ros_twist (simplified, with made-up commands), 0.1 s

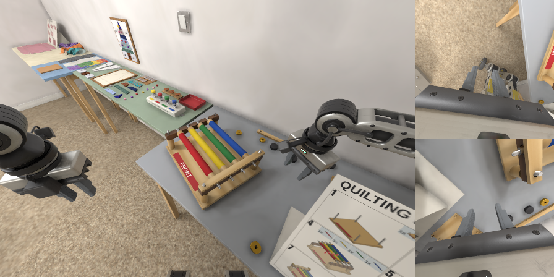R 377 -273 131, 5 -4 -100, 92 38 3, 46. L 280 310 175, 0 0 -100, 29 -96 0, 32. Base. Head 0 45. Camera 121 0 522, 71 0 -71, 0 -100 0

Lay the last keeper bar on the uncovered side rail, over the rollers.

right_twist: {linear: {x: -0.017, y: -0.263, z: -0.021}, angular: {x: -0.15, y: 0.04, z: -0.22}}
right_gripper: {position: 0.046}
left_twist: {linear: {x: 0.000, y: 0.000, z: 0.000}, angular: {x: 0.00, y: 0.00, z: 0.00}}
left_gripper: {position: 0.032}
cmd_vel: {linear: {x: 0.000, y: 0.000}, angular: {z: 0.00}}
head: {pan: 0.00, tilt: 0.00}
